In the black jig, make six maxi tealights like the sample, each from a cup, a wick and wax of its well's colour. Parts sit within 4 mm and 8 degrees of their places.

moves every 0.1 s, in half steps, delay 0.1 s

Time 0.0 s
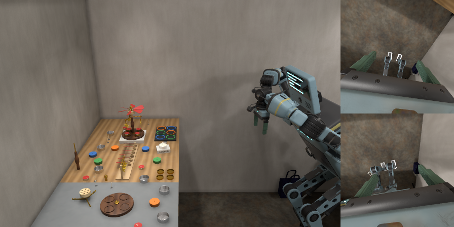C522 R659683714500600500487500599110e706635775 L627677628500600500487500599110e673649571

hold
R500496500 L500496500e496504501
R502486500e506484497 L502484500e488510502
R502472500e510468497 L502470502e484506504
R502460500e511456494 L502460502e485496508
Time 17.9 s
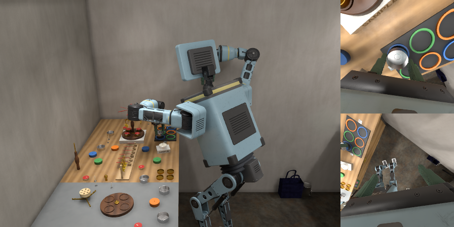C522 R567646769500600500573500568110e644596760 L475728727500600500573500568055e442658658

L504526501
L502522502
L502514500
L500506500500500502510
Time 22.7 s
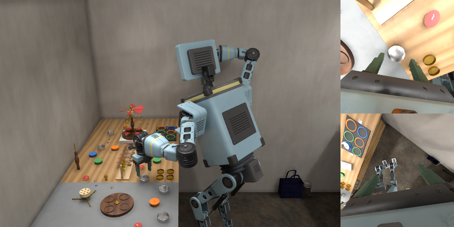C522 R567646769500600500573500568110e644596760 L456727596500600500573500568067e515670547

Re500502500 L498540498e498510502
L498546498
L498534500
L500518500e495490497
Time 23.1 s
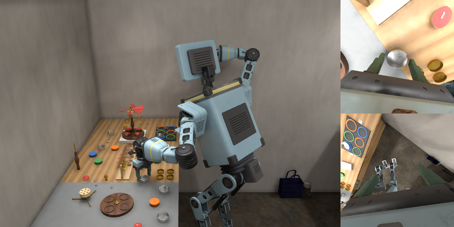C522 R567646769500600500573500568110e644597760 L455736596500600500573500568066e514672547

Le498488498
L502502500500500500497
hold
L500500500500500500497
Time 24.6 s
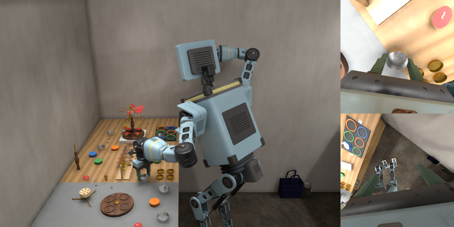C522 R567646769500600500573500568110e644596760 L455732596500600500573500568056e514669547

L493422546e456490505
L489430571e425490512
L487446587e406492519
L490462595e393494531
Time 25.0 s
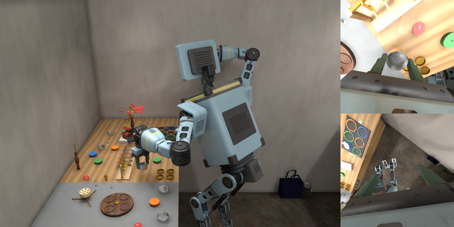C522 R567646769500600500573500568110e644596760 L453716608500600500573500568056e500667549

L495472602
L502482605
L508492604
L510494604
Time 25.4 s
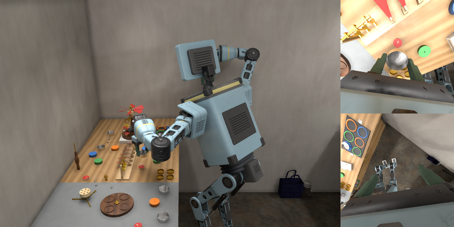C522 R567646769500600500573500568110e644596760 L453711630500600500573500568056e475663559

L512498605
L516502603
L518502604
L518502604
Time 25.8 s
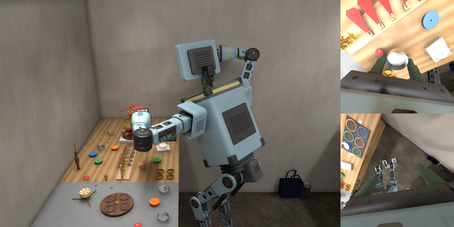C522 R567646769501600500573500568110e644596760 L456711653500600500573500568056e454659579

L518506604e432484612
L520508604e445484614
L520506602500500502500e455484616
L522508602e466486619
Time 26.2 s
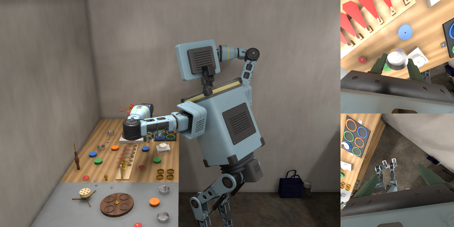C522 R567646769500600500573500568110e644595760 L460712676500600500573500568056e441655605

L522510602
L522510602
L522510602
L524512604
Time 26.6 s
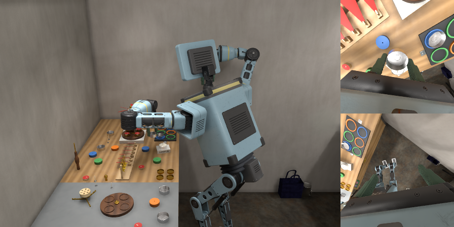C522 R567646769500600500573500568110e644596760 L465714699500600499573501568056e437655630

L524510602e510498604
L524512602
L524512602
L523514600
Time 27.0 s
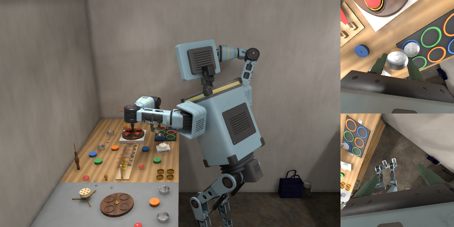C522 R567646769501600500573500568110e644596760 L470717721500600499573500568056e440656654

L523518598
L522524592e539512585
L515528571
L509532547
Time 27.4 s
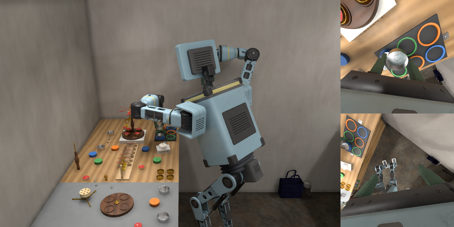C522 R567646769501600500573500568110e644596760 L475721742500600499573500568056e448659672

L503530522
L499524506
L498514500
L500506500
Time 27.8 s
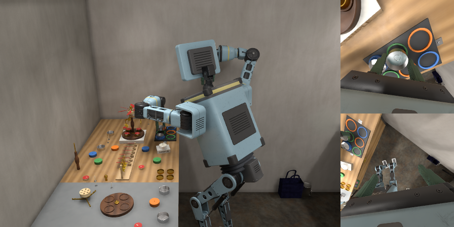C522 R567646769500600500573500568110e644596760 L476727747500600500573500568056e450662675

hold
hold
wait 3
L500510500
L500518500
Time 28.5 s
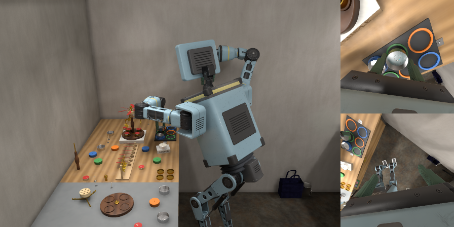C522 R567646769500600500573500568110e644596760 L476728747500600500573500568056e450662675

L500524498
L500524500
L502520500
L502514500
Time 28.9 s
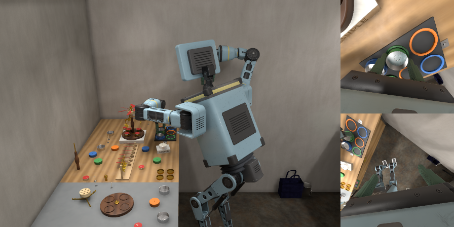C522 R567646769500600500573500568110e644596760 L476733746500600500573500568056e450665675

hold
L500502500500500500510
hold
hold
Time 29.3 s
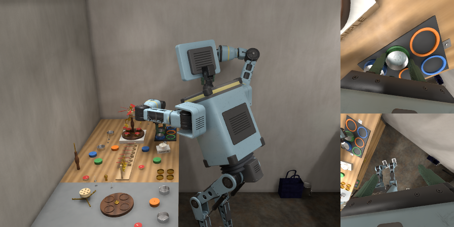C522 R567646769500600500573500568110e644596760 L476734746500600500573500568066e450666675

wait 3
L500486500
L497470496
L493448481e487466482
L490436459500500500504e476458463
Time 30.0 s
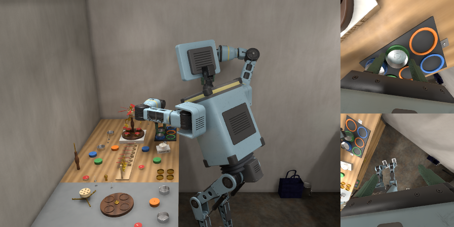C522 R567646769500600500573500568110e644596760 L476729746500600500573500568066e449662673

L483444430498498498500e467466440
L479462406495498495500e461480419
L476472396493496493500e464488412
L478482394491496491500e470490410
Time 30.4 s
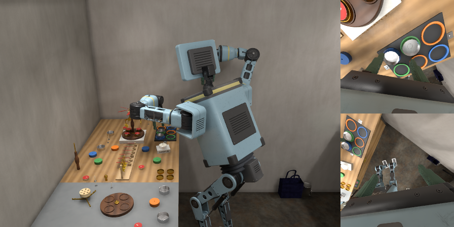C522 R567646769500600500573500568110e644596760 L472718729502600498572500569070e441656656

L481486392488496490500
L483486391490494489500
L485488387490494489500
L487488387488494490500
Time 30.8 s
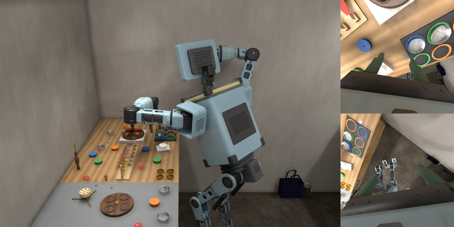C522 R567646769500600500573500568110e644596760 L468715705509599492569500572070e437656634

L489490390488496490500
L491492390490496489500
L495492387490494489500
L497494389490494489500
